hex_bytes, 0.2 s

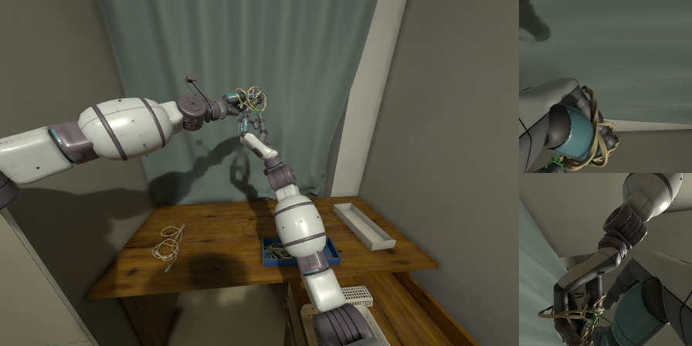R -20 47 655, 3 -82 57, -84 -33 -42, 16, tips 22 33 153, 23 84 155, 9 54 93. L -8 -21 703, 93 -35 8, -4 -32 -95, 0, tips 16 -57 152, 30 -57 153, 5 -65 156. Base. Head 0 23. Camera 771, 0 39 92, 100 0 0

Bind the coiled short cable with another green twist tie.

800800800800800800E9180082A80180F7E2801800800800800800800800800800FFD800800800800800800800800800800800800800800
